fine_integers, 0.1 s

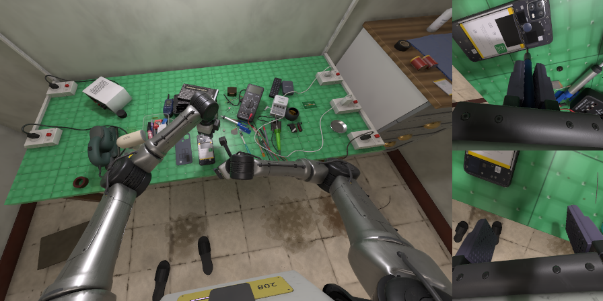R 415 -43 60, 37 21 -91, 49 -87 0, 94. L 566 12 90, 0 0 -100, 90 -43 0, 13. Camera 219 -9 666, 40 -6 -92, -15 -99 0
41474,-4277,5958,-28687,-7460,-6406,9387,56594,1159,8977,26549,16773,19,1257

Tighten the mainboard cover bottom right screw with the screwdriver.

41450,-4248,5957,-28686,-7459,-6405,9387,56511,1276,8777,29900,9591,14,979
